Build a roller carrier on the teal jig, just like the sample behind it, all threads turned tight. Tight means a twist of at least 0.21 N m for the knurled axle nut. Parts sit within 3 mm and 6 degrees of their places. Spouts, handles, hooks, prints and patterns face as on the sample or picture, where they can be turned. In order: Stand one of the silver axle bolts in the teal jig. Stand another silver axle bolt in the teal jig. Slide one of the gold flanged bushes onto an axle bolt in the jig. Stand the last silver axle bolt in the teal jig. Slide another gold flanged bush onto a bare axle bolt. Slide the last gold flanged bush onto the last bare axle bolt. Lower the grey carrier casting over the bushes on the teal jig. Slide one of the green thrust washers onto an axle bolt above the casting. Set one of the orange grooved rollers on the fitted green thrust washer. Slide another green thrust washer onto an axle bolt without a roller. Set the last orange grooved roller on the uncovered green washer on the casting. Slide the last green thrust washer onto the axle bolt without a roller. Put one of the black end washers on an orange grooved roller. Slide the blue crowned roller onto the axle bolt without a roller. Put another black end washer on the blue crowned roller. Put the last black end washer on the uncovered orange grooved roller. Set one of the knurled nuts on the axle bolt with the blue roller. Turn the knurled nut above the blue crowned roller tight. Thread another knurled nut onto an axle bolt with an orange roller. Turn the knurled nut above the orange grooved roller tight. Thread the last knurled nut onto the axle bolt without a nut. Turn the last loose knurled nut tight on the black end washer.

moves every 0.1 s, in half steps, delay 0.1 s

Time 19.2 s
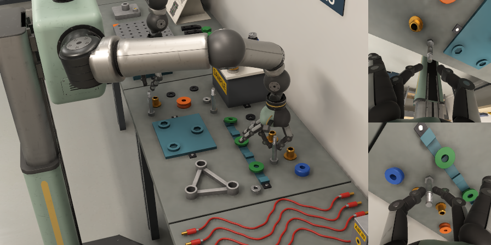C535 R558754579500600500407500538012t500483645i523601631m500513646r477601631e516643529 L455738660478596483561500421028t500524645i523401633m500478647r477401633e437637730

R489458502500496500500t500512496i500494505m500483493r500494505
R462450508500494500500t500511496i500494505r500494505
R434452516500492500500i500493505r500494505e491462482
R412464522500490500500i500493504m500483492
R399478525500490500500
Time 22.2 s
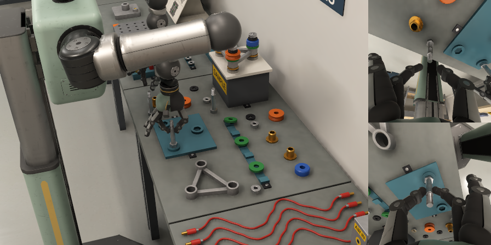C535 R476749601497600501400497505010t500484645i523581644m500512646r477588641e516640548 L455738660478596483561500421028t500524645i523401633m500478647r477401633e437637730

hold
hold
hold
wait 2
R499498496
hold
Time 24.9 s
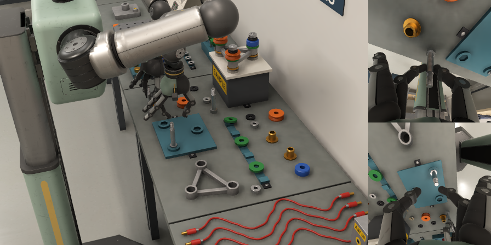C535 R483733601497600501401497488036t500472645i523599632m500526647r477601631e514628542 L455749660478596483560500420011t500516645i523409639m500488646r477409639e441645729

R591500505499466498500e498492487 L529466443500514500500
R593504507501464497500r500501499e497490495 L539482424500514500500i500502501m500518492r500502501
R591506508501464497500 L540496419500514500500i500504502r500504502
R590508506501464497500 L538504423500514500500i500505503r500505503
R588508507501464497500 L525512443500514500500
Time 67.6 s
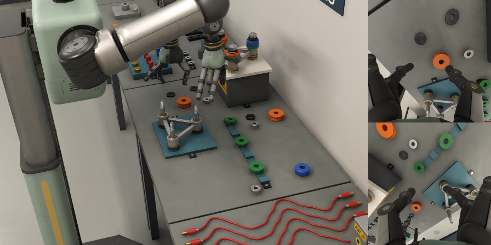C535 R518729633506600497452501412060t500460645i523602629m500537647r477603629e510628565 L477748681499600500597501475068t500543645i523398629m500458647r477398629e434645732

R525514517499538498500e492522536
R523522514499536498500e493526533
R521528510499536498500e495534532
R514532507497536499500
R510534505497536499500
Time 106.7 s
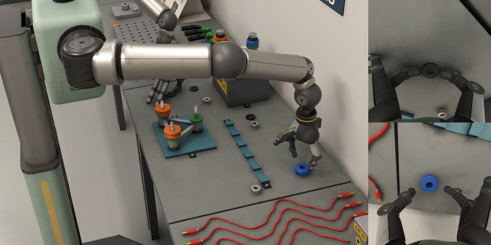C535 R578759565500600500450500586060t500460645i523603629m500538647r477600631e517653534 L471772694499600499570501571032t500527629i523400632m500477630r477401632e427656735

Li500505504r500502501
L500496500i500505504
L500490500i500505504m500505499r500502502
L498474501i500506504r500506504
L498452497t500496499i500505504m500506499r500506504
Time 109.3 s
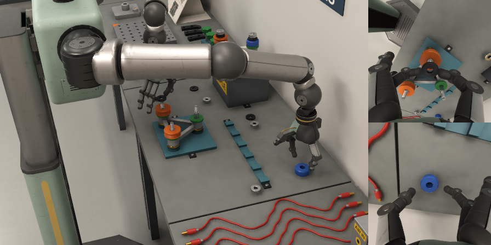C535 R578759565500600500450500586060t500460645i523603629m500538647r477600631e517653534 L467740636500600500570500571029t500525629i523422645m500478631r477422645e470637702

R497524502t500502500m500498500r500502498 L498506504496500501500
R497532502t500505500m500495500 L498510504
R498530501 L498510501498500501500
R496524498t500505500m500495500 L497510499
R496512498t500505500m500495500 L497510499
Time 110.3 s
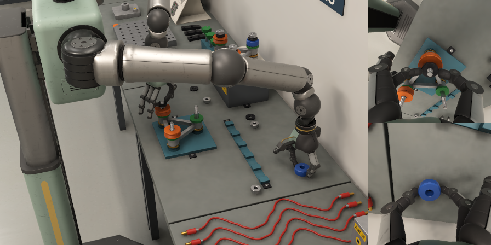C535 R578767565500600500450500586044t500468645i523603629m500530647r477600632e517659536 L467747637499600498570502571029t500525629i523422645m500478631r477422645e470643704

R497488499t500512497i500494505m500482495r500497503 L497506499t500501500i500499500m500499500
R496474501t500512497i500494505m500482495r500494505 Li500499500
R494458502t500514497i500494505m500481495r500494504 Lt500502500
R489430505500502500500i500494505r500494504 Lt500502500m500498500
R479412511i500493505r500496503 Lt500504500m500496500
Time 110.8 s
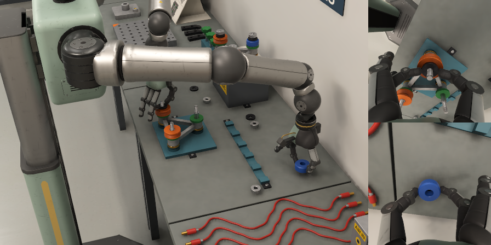C535 R578762565500600500450500586042t500469645i523596635m500528647r477594637e517656534 L467749637499600498570502571030t500526629i523421645m500478631r477422645e470644703

R463412524500504500500i500493504r500493504 L497496499t500507500i500492496m500492500r500492496
R447422537e494446480 L497492499t500506500i500486492r500484491
R435436547499502503500i500494503r500497502 L498478501t500504500i500486492r500484490
R427450552499504503500t500512497i500493504r500496502 L498462504i500488492r500485490
R421464559 L501454509500498500500i500491493r500490493
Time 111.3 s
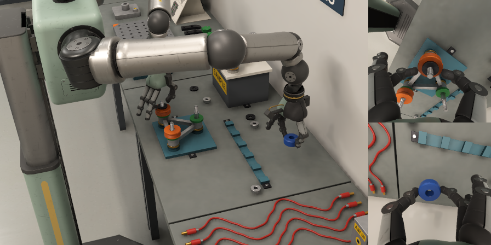C535 R568741573500600500452500588041t500469645i523587641m500528647r477585642e516641526 L467746637499600498570502571044t500532629i523410639m500470631r477409638e470642703

R418474558500502500500i500494503r500498501 L506456520500496500500r500493495
R419478560500502500500r500498501 L517470548502494499500
R419482560500504500500e500480526 L529484574502492499500i500496496
R417486563e499470534 L537498590500492500500t500499500i500497497r500498498
R416488565501502502500e501482538 L538508595500492500500
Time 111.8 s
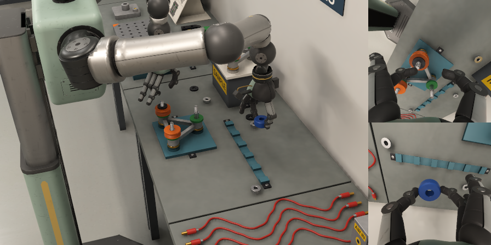C535 R546734588501600500455500589041t500469645i523579645m500528647r477582644e515636527 L471737646500600498567501574046t500533629i523404635m500469631r477399631e460635713

R416490562501504502500e502494537 L537514593502492499500
R417492559e502496544 L537516590502492499500
R420494557501502502500e497482554 L538518588502492499500i500495496
R418494558501504502500e496482560 L538520588502492499500
R417496559e497496562 L538524588502492499500
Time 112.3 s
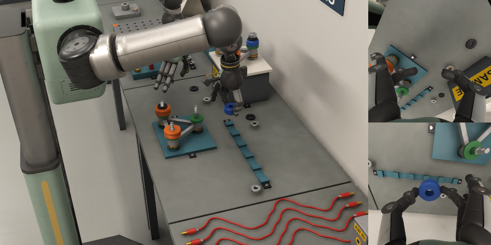C535 R524732606500600500457500590041t500469645i523579645m500528647r477581644e515631538 L482741672500600498561502579045t500532629i523405636m500469631r477399631e443639727

R418500561500502500500e497506564 L537530586502492499500i500496497
R418504558500502500500e495510565 L536538584502492499500i500496496
R422508556501504502500e494514564 L535544580502492499500
R442514540 L530556564502492499500
R465518523500502500500 L522570548502492499500e514546496
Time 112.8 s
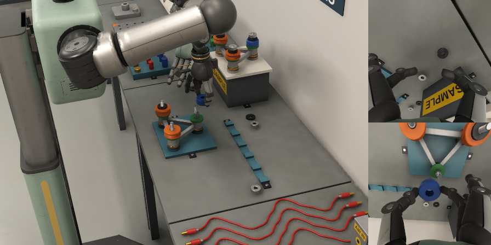C535 R501733622500600500460500592041t500469645i523579645m500528647r477581644e513631555 L492751696500600499555501583045t500532629i523399631m500469631r477399631e437644731

R484514508 L512564526502492499500e512546497
R494506499 L504548509502492499500
L500526500
L498508497502498499500
hold
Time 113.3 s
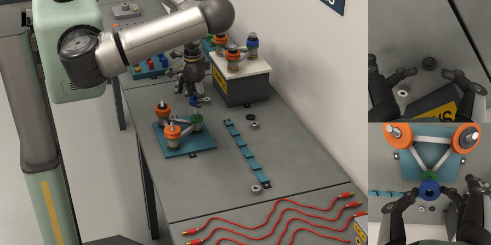C535 R497736625500600500461500592041t500469645i523579645m500528647r477581644e513634560 L495766704500600499550501587045t500532629i523398629m500469631r477399631e439652730

hold
L499498498
hold
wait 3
R499498496 L499496496
hold
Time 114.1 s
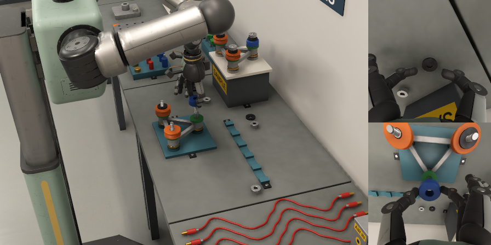C535 R497736625500600500461500592041t500469645i523579645m500528647r477581644e513634560 L495767704500600500549500587045t500532629i523398629m500469631r477399631e439653730

hold
hold
R499502496
R499506496502500499500
R499508496
R498510497
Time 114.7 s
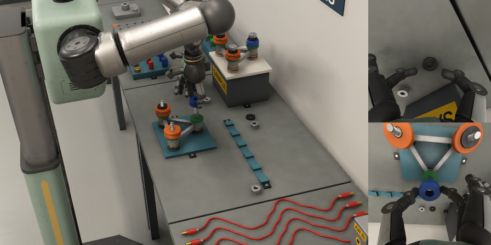C535 R497737625500600500461500592041t500469645i523579645m500528647r477581644e513634559 L495766703500600500549500587045t500532629i523398629m500469631r477399631e440652730

R499514498
R499516498
R499520498
R498522497 L499500498
R498522497 L498510497
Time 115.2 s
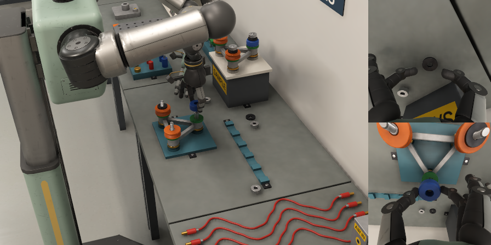C535 R497741625500600500461500592041t500469645i523579645m500528647r477581644e513637560 L495766703500600500549500587045t500532629i523398629m500469631r477399631e440652730

R499518498 L498518497
R499520498 L498522497
R498522497 L498518497t500496500m500502500r500498498
R499520496 L499512498t500493500m500505500
R501514497t500509498i500499500m500485496r500499500 L499506498m500506500
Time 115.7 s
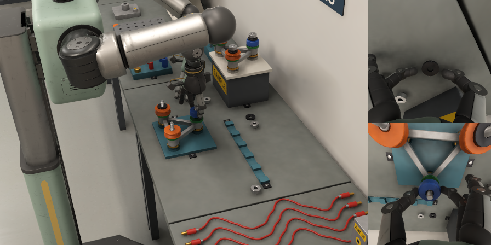C535 R497747625500600500461500592041t500469645i523579645m500528647r477581644e514642561 L495771703500600500549500587044t500531629i523398629m500470631r477399631e441655729

R499510498t500503499m500495499 L498502497m500506500
R498506497t500499500i500501500m500501500r500501500 Lt500497500m500506500
Ri500501500r500501500 Lm500505500
Rt500499500 Lt500501499m500502499
R499498498t500499500m500501500 Lt500499498i500503502m500505497r500499499
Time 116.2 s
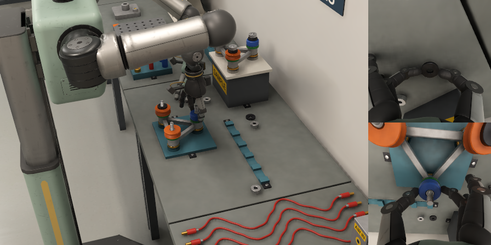C535 R497750625500600500461500592045t500468645i523579645m500531647r477581644e514643561 L495772703500600500549500587031t500526629i523398629m500477631r477400631e441656729

Rt500496500m500502500 Li500504504r500501501
R499496498t500492500i500508496m500507500r500507496 Lt500497499i500504503m500505498r500502502
R499492498t500502500i500524484m500498500r500521485 Li500505504
R498476497t500506499i500521486m500492498r500519487 L497494499i500506505r500503502
R498460497t500501500i500515489m500498500r500514489e496468498 L497490499t500496499
R498440497t500502500m500498500 L499474498502498499500i500506504m500505499
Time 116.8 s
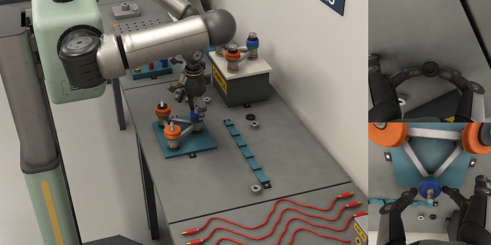C535 R497748625500600500461500592047t500467645i523597634m500531647r477597634e514642561 L495772703500600500549500587030t500526629i523402633m500479630r477402633e441655729

R498428494t500503500i500502498m500496500r500502498 L499456496500496500500t500495499i500503502m500506499r500505503
R508440476500498500500t500508499i500497502m500488498r500496503 L498430489500490500500t500495498i500503502m500507498r500507505
R519460456500494500500t500500501i500501499m500499500r500501500 L496408479500486500500t500494498i500505503m500509497e489456505
R532480432500492500500t500499500i500504496m500504500 L498406461500486500500t500494497i500506504m500510496r500506504
R543492412500494500500i500504496m500506501 L501414442500486500500t500493497i500506503m500511495r500506504
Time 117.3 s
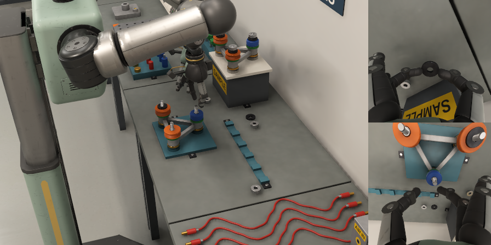C535 R500733621501600500459500591034t500472644i523598633m500523646r477600631e514632554 L495758702500600500543500590029t500525629i523409638m500478631r477409638e438649731

R548502405500494500500t500499500i500504496 L500432423501486502500t500492497i500506503m500512495r500506503
R546508406498494501500i500503498e499498415 L500446412501486502500i500506503r500505503
R544510407498492501500i500502498e494498418 L499460403500486500500t500492496i500506503m500513494r500505502e552476466
R544512409500492500500i500503497e491504417 L499470400500486500500r500505502e560466454
R544514409499494498500e488508419 L498478398498484501500e564470449
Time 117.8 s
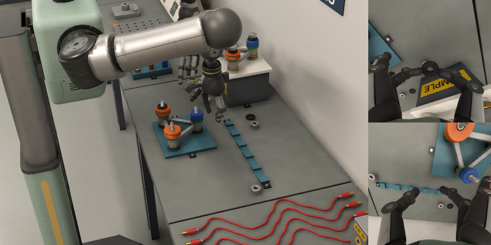C535 R512734596500600500453500588042t500469645i523601631m500529646r477602629e514630529 L496740681501600500531500595029t500525629i523418643m500479631r477417643e445641726

R545516408499494498500e484510424 L499482396498484501500i500502501r500503501e565484446
R544516409500494500500e481510427 L499486396500486500500e564490441
R544520409500494500500e479512430 L499490396500486500500e567478430
R545522411500494500500e480514439 L499492396498486501500e562480426
R545526411499492498500 L499496396498486501500e560494423
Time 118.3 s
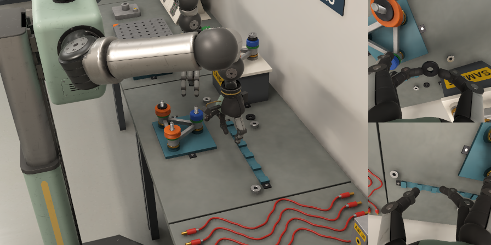C535 R525739572500600501448499585042t500469645i523603629m500529646r477602629e509633507 L496736653500600501517499599029t500525629i523421645m500479631r477422644e462634711

R541532413499492498500 L500502397500484500500e557506422
R539538420499494498500e483534456 L501506406499484498500e549512425
R535552429499494498500e488550463 L497514430497486499500
R528564441500494500500e495546482 L498518456497486499500
R516560466500494500500e503534501 L498516482
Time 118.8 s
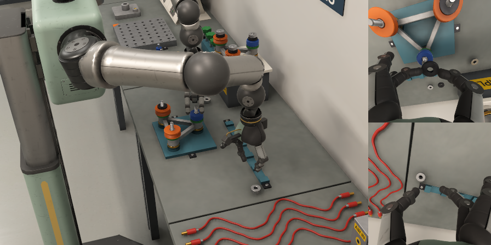C535 R537749549500600500442500581042t500469645i523603629m500529646r477602629e504641493 L497737627500600500503500600029t500525629i523421645m500479631r477422644e476635691

R505548490499494498500e506534506 L499508498
R498524501499496498500e504530502
R497508502e502516499 L495498503500500500500
Re502508503
hold
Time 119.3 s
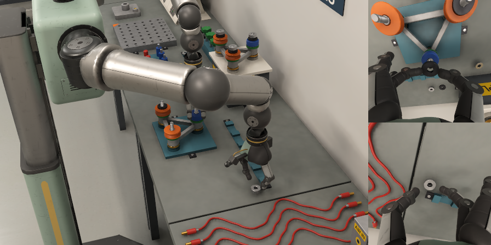C535 R539760545500600500439500579042t500469645i523603629m500529646r477602629e504648492 L497740625500600500499500600029t500525629i523421645m500479631r477422644e478637689

hold
R498498501
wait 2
R497498502 L498498504
R496496505 L498500504
L498500504
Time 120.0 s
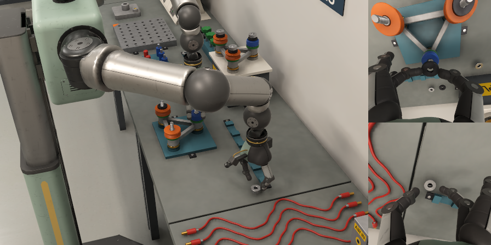C535 R539761544500600500439500579042t500469645i523603629m500529646r477602629e504648492 L497740625500600500500500600029t500525629i523421645m500479631r477422644e478637689

hold
R498498501 L497498502
hold
L498500501
L501502502499500498500
L501506502496500498500
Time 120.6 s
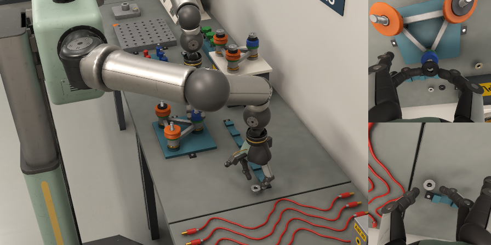C535 R539761545500600500439500579042t500469645i523603629m500529646r477602629e504648493 L497740626500600500500500600029t500525629i523421645m500479631r477422644e477637689

L501508502
L498508501
L497508499
L497512499
L498516501
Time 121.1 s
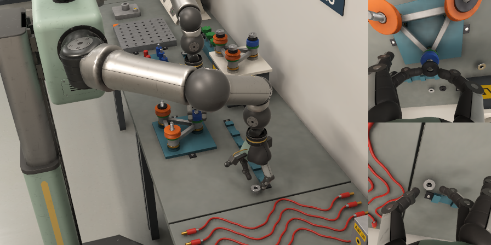C535 R539761545500600500439500579042t500469645i523603629m500529646r477602629e504648493 L498743626501600498499502600029t500525629i523421645m500478631r477422644e477639690

L497518502
L497520502
L497518502t500495498m500509497
L498512501t500499499m500502499
Lt500501500m500499500
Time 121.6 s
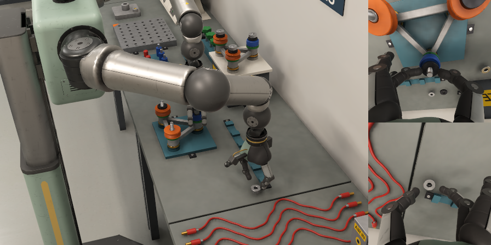C535 R539761545500600500439500579042t500469645i523603629m500529646r477602629e504648493 L498748625501600498500502600029t500525629i523421645m500479631r477422644e478643690

L497500502
Lt500502500m500498500
Lt500502500m500498500
L498498501t500504500i500498499m500496500r500498499
L498496501t500507500i500488494m500493499r500487493
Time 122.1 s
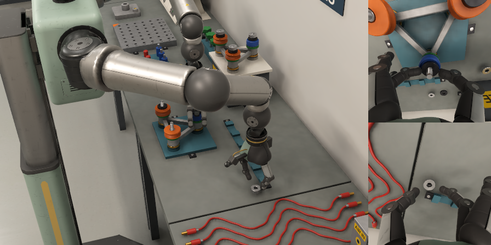C535 R539761545500600500439500579042t500469645i523603629m500529646r477602629e504648493 L498749626501600498500502600032t500526629i523421645m500477631r477422644e478643690

L498490501500498500500t500505500i500483490r500483491
L501476502500490500500i500484490r500486492
L513466508500482500500i500488491m500498500r500488491
L540470522500472500500i500492493r500491493
L568482532500466500500i500495495e499492498
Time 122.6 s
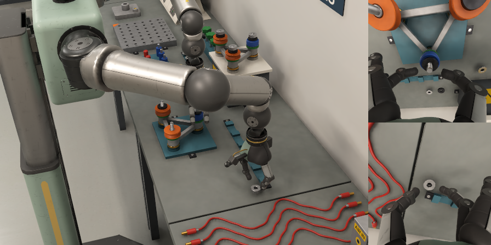C535 R539761545500600500439500579042t500469645i523603629m500529646r477602629e504648493 L499744626501600499493502600044t500532629i523403634m500470630r477405635e478641691

L587500539500464500500i500497497e505502490
L596512540500462500500r500499499e509514485
L597522542500462500500i500499500e514522474
L595526543500464500500
L591532541500464500500
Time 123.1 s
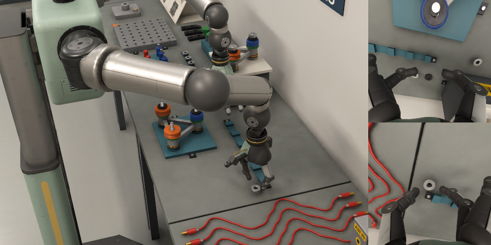C535 R539761545500600500439500579042t500469645i523603629m500529646r477602629e504649493 L523745636500600499459501591045t500532629i523398629m500470630r477398630e479642688

L586542540502462499500
L575558535502462499500
L558568527499464498500
L533566517499464498500i500500499
L510550508502468499500
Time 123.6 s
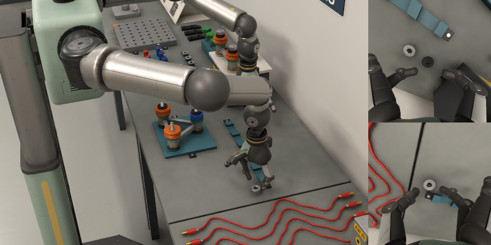C535 R539761545500600500439500579042t500469645i523603629m500529646r477602629e504648492 L545759646499600500430500572045t500532629i523398630m500470630r477398629e484656676

L499528503502482499500i500499499
L497508499
hold
L496500501
hold
